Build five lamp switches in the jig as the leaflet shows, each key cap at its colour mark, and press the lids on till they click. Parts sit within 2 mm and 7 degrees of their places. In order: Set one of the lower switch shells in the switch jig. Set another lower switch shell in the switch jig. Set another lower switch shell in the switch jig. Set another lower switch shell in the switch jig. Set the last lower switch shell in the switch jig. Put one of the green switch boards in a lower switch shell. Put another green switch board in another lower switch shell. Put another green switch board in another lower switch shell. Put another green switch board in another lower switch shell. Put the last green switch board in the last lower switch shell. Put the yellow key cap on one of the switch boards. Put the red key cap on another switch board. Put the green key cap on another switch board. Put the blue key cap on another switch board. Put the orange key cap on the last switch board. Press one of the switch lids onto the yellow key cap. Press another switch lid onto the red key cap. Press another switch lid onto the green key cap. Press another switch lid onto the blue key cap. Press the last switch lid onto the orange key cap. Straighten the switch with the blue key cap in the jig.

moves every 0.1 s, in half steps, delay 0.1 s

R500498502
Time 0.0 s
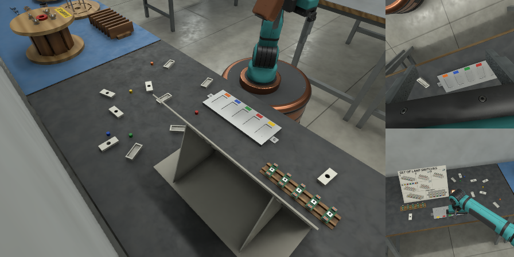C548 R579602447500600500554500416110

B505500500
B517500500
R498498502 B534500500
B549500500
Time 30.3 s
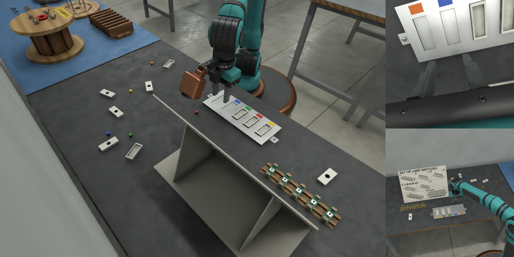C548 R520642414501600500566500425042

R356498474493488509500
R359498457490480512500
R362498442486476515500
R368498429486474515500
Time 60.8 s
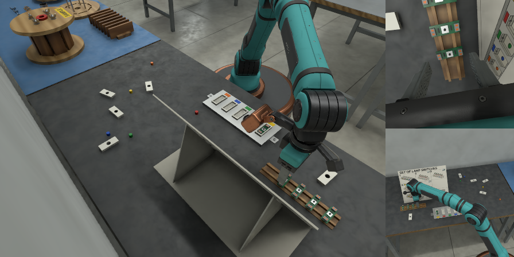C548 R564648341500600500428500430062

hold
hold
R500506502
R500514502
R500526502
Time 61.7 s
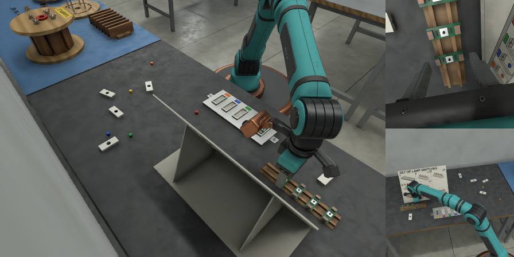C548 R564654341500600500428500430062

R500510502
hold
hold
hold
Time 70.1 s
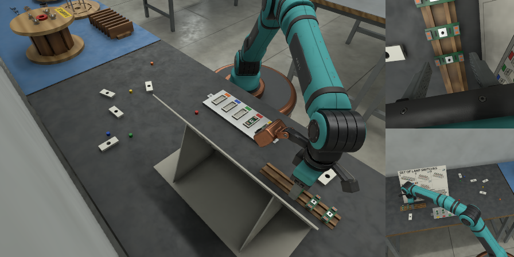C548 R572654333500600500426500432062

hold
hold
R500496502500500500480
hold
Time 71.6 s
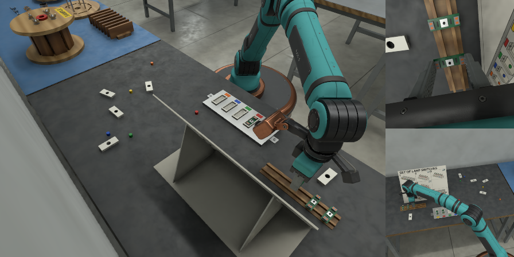C548 R570647336500600500426500432047

R449480630503500506500
R446490633503502506500
R446496633503502506500
R448496635503502506500
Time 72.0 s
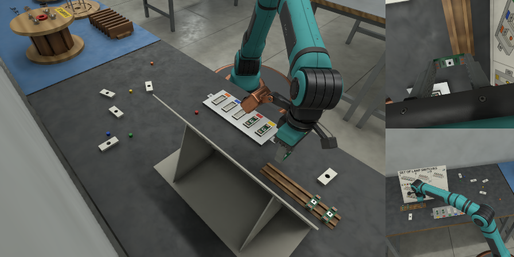C548 R562643356497600501426499432047

R448496635
R446496635503500506500
R448496635
R446498635503500506500
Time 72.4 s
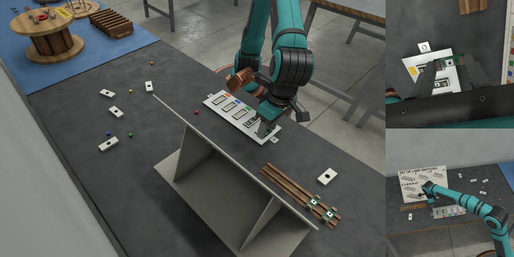C548 R554643377495600502426498433047

R448500633503502506500
R452510622
R457520607503502504500
R469534580503500504500
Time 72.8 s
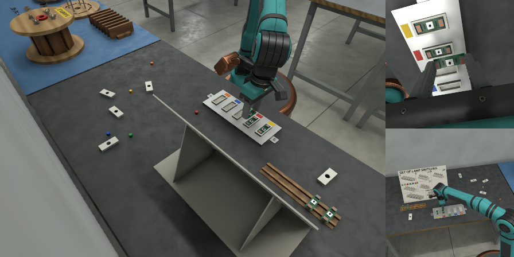C548 R544644400493600503425496433047

R481540554
R491536528
R496526513
R499514504
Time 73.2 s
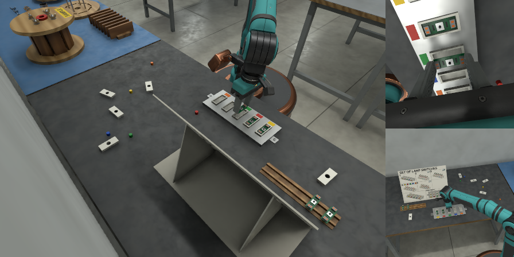C548 R541650408491600504426496433047

hold
hold
hold
R501504504
R503508504
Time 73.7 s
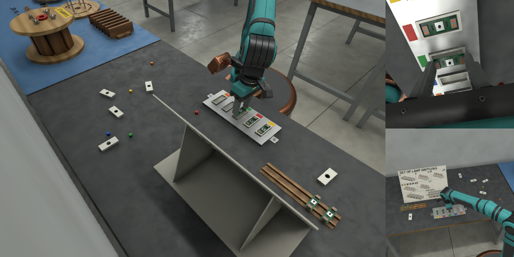C548 R540652409491600504426496433047

R503510504
R502508502
R504504501
hold
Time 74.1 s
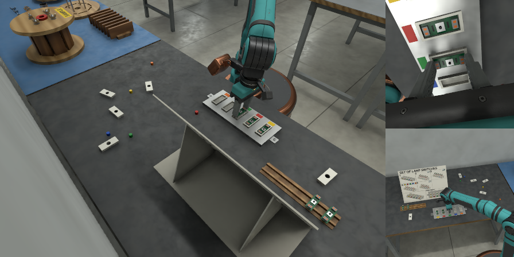C548 R541654409491600504426496433047

R504502501497500492500
R502504502494500487500
R500506502493500485500
R498504502494500487500
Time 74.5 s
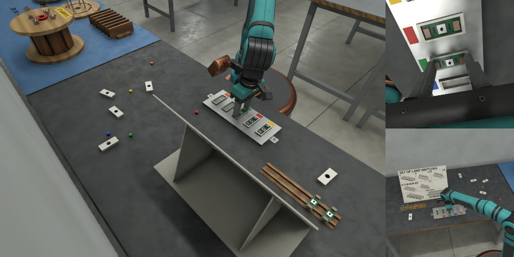C548 R541655409494600503425497433047

hold
R500500502
hold
hold
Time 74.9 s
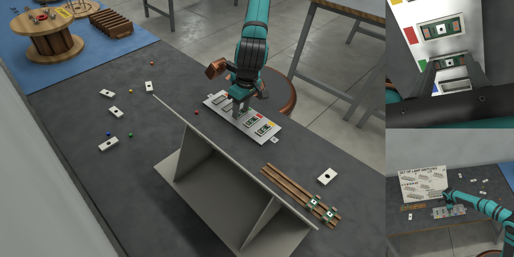C548 R541656409500600500425500433047

R500498502500500500511
hold
hold
hold
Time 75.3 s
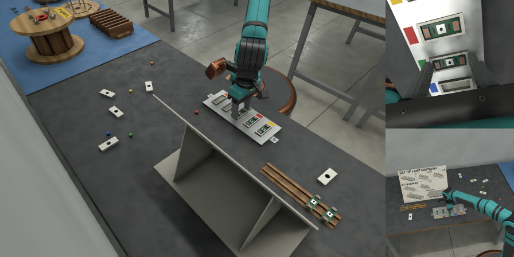C548 R541656409500600500425500433058

R501492504
R501480504
R504462497
R508442485
R520434460500500500504
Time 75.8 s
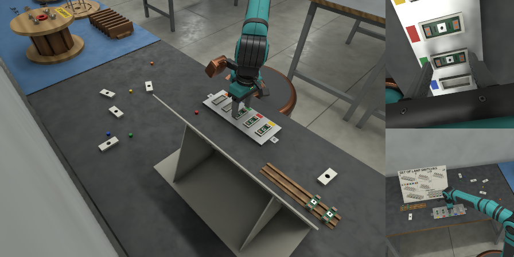C548 R541652408500600500425500433058

R533440430
R546456401
R553474383
R556488377498502500500
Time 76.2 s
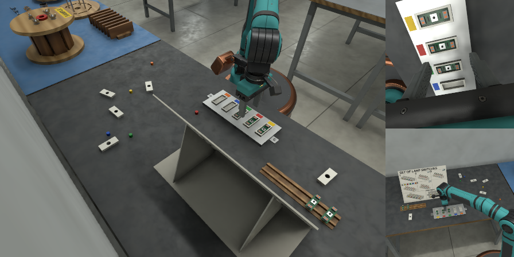C548 R546644397500600501425500433062

R558496376
R558496376
R558498376
R558498376
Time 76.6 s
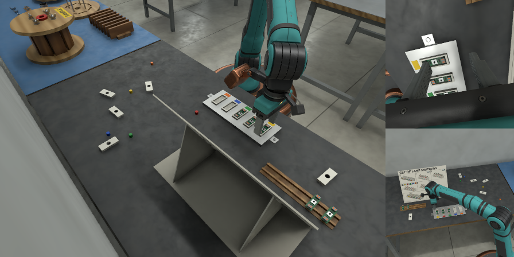C548 R557643374499600500425500434062

R556498377
R558498376500502498500
R556498377
R558498376
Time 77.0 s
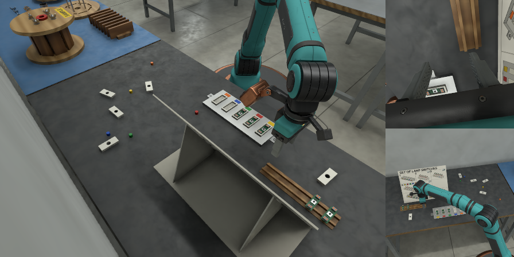C548 R565643356499600501424500434062

R556498377
R555498383
R552502390
R543508409
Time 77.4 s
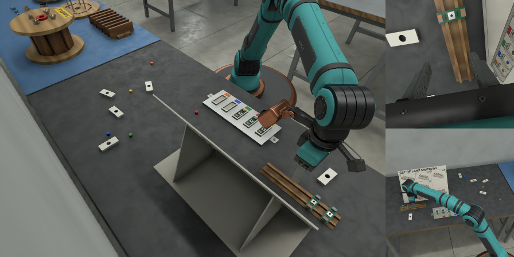C548 R574643336500600501424500435062

R533518431
R521524456
R512522478
R505516493
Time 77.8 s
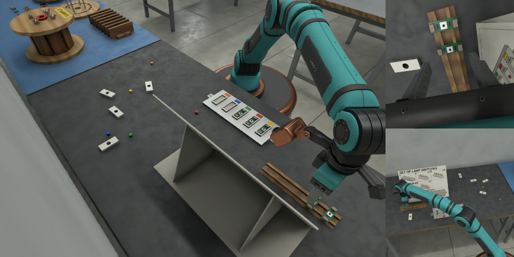C548 R579646325500600501424500435062

hold
hold
hold
hold
R500506502
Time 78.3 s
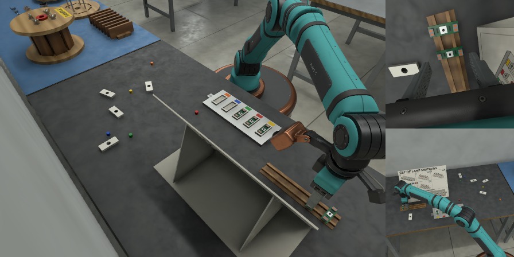C548 R579648324500600500424500435062

R500514502
R500526502
R500530502
R500530502
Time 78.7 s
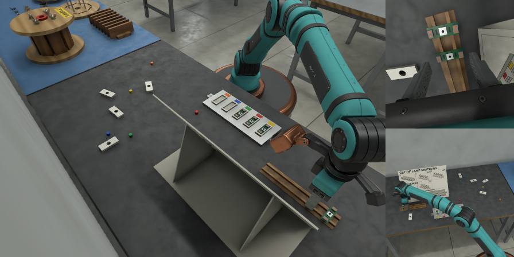C548 R579651324500600500424500435062

R500526502
R500518502
hold
R501502504
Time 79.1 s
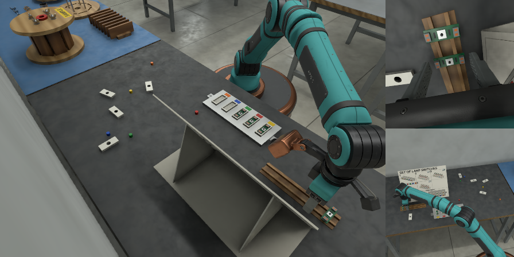C548 R579656324500600500424500435062

hold
R500498502498500500480
hold
hold
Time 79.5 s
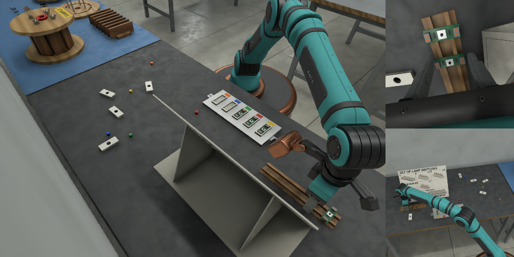C548 R579656324500600500424500435047

R500496502500500500500
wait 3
R501484504
R499470506
R494446515
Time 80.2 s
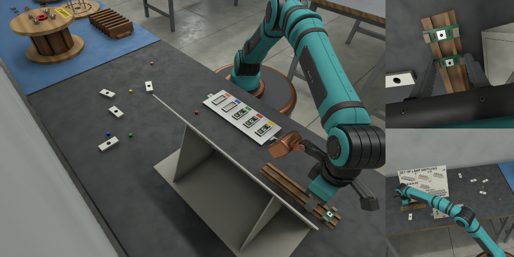C548 R579656324500600500424500435047

R487430529
R472428560500500502500
R457438591
R445460615503500504500
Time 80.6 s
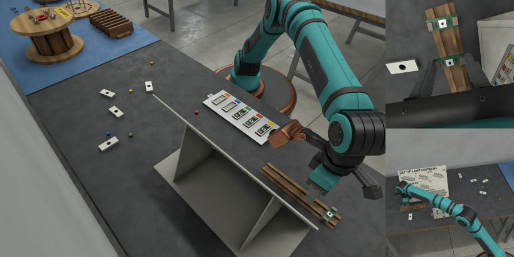C548 R577647327500600500424500435047

R439476628
R437490630503500504500
R437494630503498504500
R437496630503498506500
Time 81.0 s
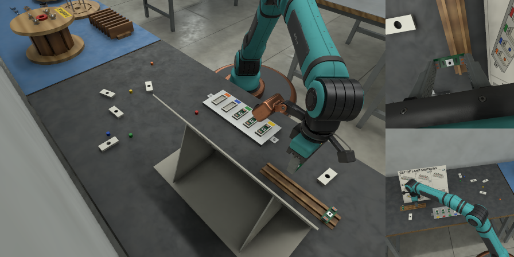C548 R568642346499600501424499435047

R435496631
R437496632503500506500
R437496632
R437496632503500504500
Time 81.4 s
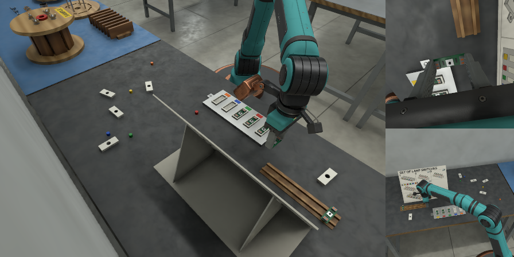C548 R558642367496600502425498434047

R437496630503500504500
R435496631503500504500
R437496630503500506500
R437500630
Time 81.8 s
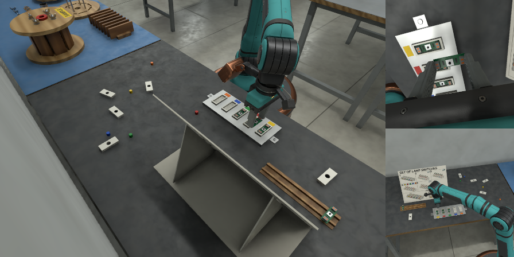C548 R547642388495600502425498434047

R439504628501498506500
R443514619
R449524606503498504500
R464536577
